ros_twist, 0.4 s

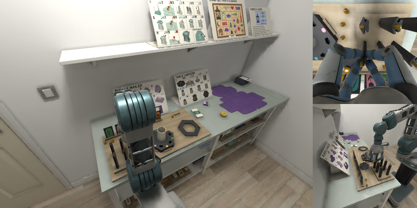R 495 -95 145, 0 0 -100, 84 54 0, 16, tips 0 -20 155, 16 0 155, 0 15 154, -16 0 155. Base. Camera 8 107 751, 63 -52 -58, -64 -77 0

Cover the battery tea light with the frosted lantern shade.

twist: {linear: {x: -0.007, y: -0.021, z: 0.102}, angular: {x: 0.00, y: 0.00, z: 0.00}}
gripper: {position: 0.000}
thumb: {thumb_x: 0.000, thumb_y: 0.010, thumb_z: -0.007}
index: {index_x: -0.015, index_y: 0.000, index_z: -0.012}
middle: {middle_x: 0.000, middle_y: -0.013, middle_z: -0.011}
ring: {ring_x: 0.015, ring_y: 0.000, ring_z: -0.012}
cmd_vel: {linear: {x: 0.000, y: 0.000}, angular: {z: 0.000}}
